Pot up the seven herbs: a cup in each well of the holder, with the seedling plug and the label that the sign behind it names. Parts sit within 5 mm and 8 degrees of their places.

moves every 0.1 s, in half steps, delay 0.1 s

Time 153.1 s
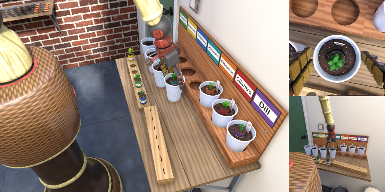C545 R528652428523597512546500411098e461495409

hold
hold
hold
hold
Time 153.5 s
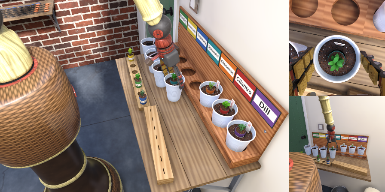C545 R528652428523597512546500411088e461495409

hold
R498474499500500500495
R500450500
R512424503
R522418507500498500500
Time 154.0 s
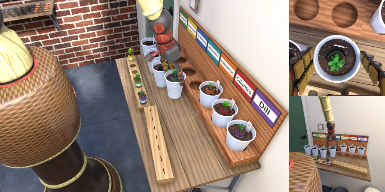C545 R529644428523597512546500411089e458488408

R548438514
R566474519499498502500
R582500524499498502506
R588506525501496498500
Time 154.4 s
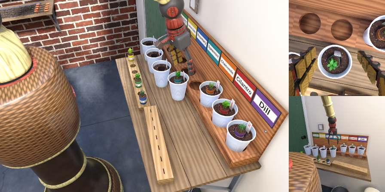C545 R543636432522597512548500412083e462489409

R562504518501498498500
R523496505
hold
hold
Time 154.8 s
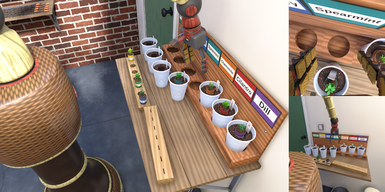C545 R551637434522597512549500413085e466493410

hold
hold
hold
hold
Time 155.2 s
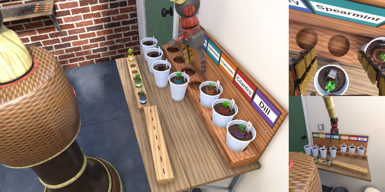C545 R551637434522597512549500413085e466493410

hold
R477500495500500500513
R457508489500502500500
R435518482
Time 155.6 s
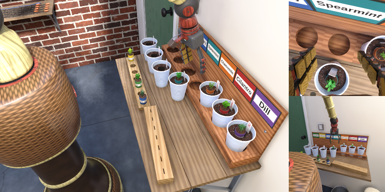C545 R547638433522597512548500412085e464492410

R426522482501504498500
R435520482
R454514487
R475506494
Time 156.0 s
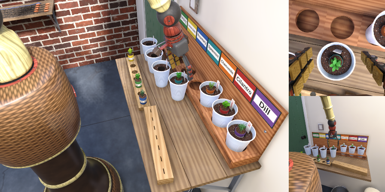C545 R534643429524596512547500412098e460490408

hold
hold
hold
R494516498499510502500
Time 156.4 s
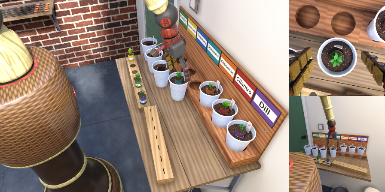C545 R534643429523597512547500412098e460490409

R492536497499518502500
R494544498500514500500
R500532500
R498516499
